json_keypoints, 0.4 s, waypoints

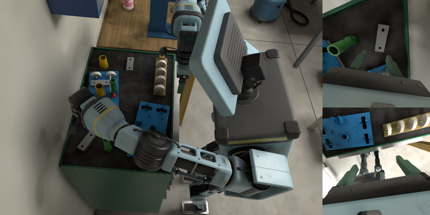R 272 -152 211, 0 0 -100, 0 -100 0, 110. L 621 35 74, -1 1 -100, 86 -51 -1, 58. Base. Camera 381 518 1023, -4 -54 -84, -100 -4 7
{"right": {"points": [272.3, -151.5, 330.8, 272.5, -86.5, 210.8, 272.4, -216.5, 210.8]}, "left": {"points": [621.1, 34.2, 193.9, 653.8, 15.2, 73.6, 587.2, 55.1, 74.2]}, "base": [0.0, 0.0, 0.000]}

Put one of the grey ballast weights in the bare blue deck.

{"right": {"points": [272.4, -151.5, 330.5, 272.4, -86.4, 210.6, 272.4, -216.4, 210.5]}, "left": {"points": [638.7, 40.6, 171.4, 673.1, 25.1, 51.0, 602.7, 57.9, 51.7]}}
